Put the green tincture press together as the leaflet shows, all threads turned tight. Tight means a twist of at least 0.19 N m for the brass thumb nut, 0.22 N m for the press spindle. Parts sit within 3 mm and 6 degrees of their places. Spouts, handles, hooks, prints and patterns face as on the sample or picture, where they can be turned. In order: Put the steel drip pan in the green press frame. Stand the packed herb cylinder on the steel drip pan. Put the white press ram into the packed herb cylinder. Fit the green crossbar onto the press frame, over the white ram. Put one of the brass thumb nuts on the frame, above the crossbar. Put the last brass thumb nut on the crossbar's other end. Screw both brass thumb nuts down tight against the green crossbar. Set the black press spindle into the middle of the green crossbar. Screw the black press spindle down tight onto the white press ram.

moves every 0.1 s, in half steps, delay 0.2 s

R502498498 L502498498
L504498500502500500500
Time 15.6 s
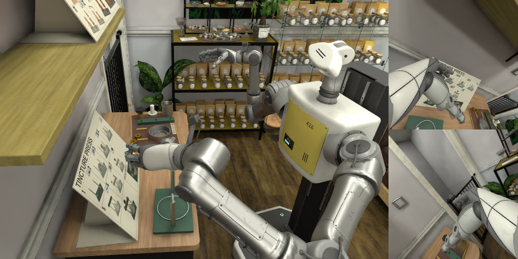C534 R520629601413527459455490589104t509490633i525612635m507613635r489613631e590704602 L474621415478538590595486529103t509510633i525388635m507387635r489387631e572647341

R504498500 L508494500508500498500
L514488499516498495500
L522480497528498491500e514508491
L530472495541498486500e521512487
L536464490551498482500e527518485
L541458484561498475500e533520482
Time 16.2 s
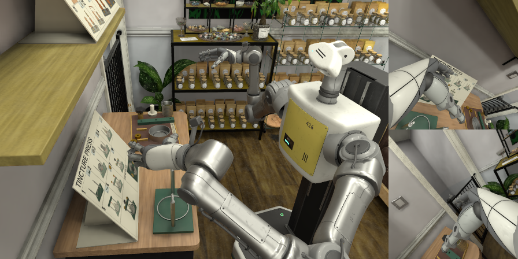C534 R520630601413527459455490589104t509490633i525612635m507613635r489613631e590704602 L477618415479523595593476527103t509510633i525388635m507387635r489387631e575649339

L545452476573498469500e541526480
L548448466580500462500e545528480
L550448456588502456500e549528480
L549448444596504450500e557526477
L547454434601506441500e561526479
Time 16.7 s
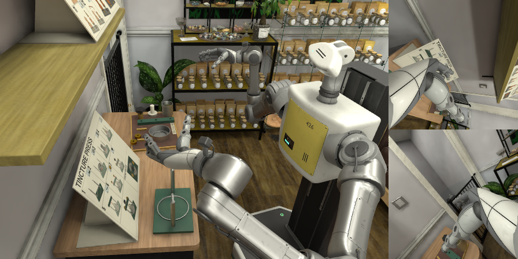C534 R520630601413527459455490589104t509490633i525612635m507613635r489613631e590704602 L488603409475466591579439500103t509510633i525388635m507387635r489387631e588655333

L545462424607510435500e563522481
L538472416613512431500e569520481
L530488411617514427500e567520485
L524504411621516422500e567514487
L518520415623516422500e571506487
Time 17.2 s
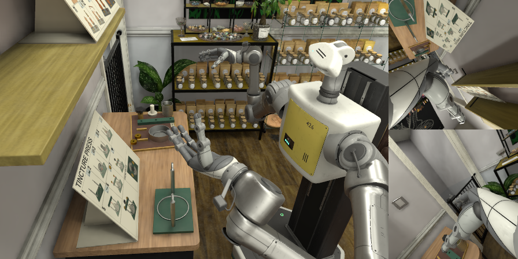C534 R520629601413527459455490589104t509490633i525612635m507613635r489613631e590704602 L497591389446426540539436435103t509510633i525388635m506387635r489387631e603658328

L512538421624516420500e570500489
R502498500 L509554430622512420500
L507570440622508420500
L510580451622504420500
L512588463619500422500
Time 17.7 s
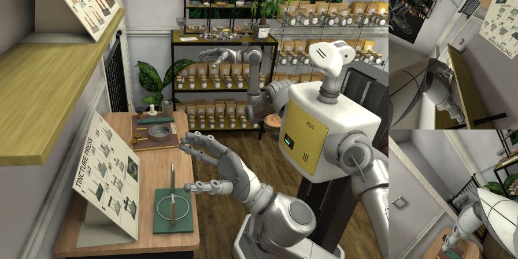C534 R520629601413527459455490589104t509490633i525612635m507613635r489613631e590704602 L499603363402487484510537408103t509510633i525388635m506387635r489387631e626657324

L519594475613494425500
L525598485607486427500e542474498
L530598495597482431500e540470498
L536594502587478436500
L540588506579476438500
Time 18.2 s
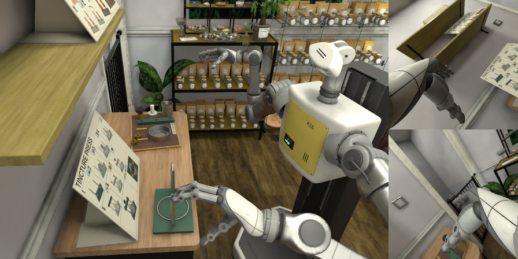C534 R520629601413527459455490589104t509490633i525612635m507613635r489613631e590704602 L505632356422562511560578484103t509510633i525388635m506387635r489387631e639650323

L541580510569476443500
L541568512556476449500
L541560512546478456500
L537550512536480462500
L530538509527484471500
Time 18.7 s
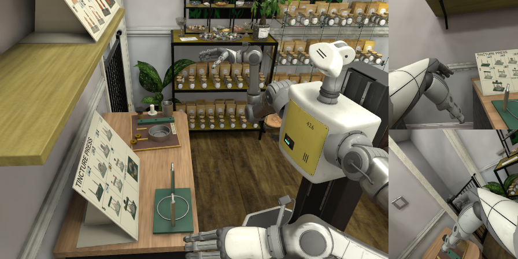C534 R520629601413527459455490589104t509490633i525612635m507613635r489613631e590704602 L516656360454576546587528541103t509510633i525388635m506387635r489387631e646644323

L522526507519488479500
L514514505511492487500
L508504502
hold
hold
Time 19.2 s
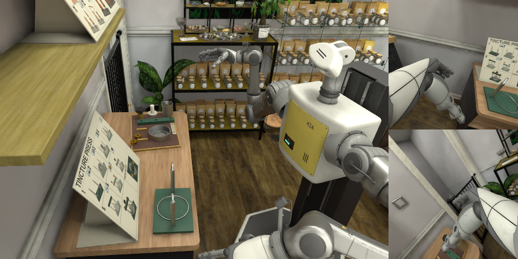C534 R520629601413527459455490589104t509490633i525612635m507613635r489613631e590704602 L523664362464574557584500554103t509510633i525388635m506387635r489387631e648641323

hold
hold
hold
L502496500
hold
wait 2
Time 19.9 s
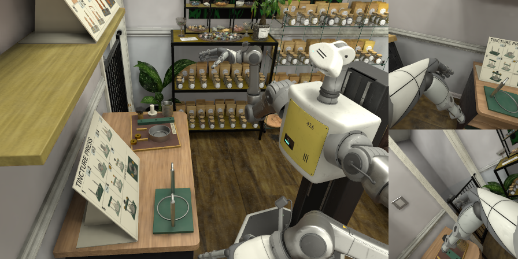C534 R520629601413527459455490589104t509490633i525612635m507613635r489613631e590704602 L523664362464574556584500554103t509510633i525388635m506387635r489387631e648641323

R502498500 L502496502
R502492500e500494498 L502490502e500486500
R502482500e500484498 L502482500e500476500
R502472502e500474498 L502472500e500472500
R502462502e500464500 L504464500e500466500
R502454500e500456502 L502454500e498456500
R502448500e498450506 L502446500e498450500
